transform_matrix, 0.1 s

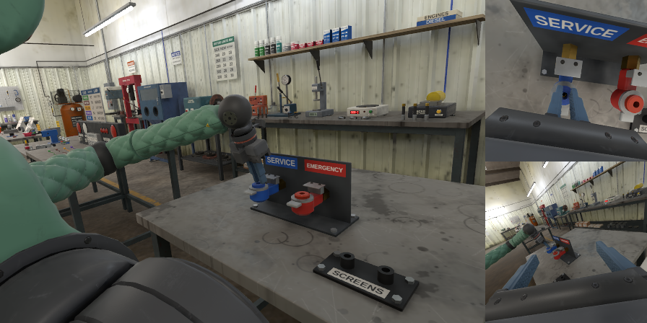R 467 -485 320, 74 67 -7, 66 -74 -11, 110. L 699 34 125, 31 -10 -94, -31 -95 0, 14. Camera 5 -366 376, 81 53 -24, 53 -85 -8
right matrix: 0.125 0.664 0.737 0.467 -0.035 -0.740 0.672 -0.485 0.992 -0.110 -0.069 0.320; gripper: 0.110
left matrix: 0.897 -0.315 0.311 0.699 -0.298 -0.949 -0.103 0.034 0.328 0.000 -0.945 0.125; gripper: 0.014

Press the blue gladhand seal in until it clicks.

right matrix: 0.126 0.664 0.737 0.467 -0.035 -0.740 0.672 -0.485 0.991 -0.110 -0.070 0.319
left matrix: 0.901 -0.315 0.300 0.699 -0.299 -0.949 -0.099 0.034 0.316 0.000 -0.949 0.104
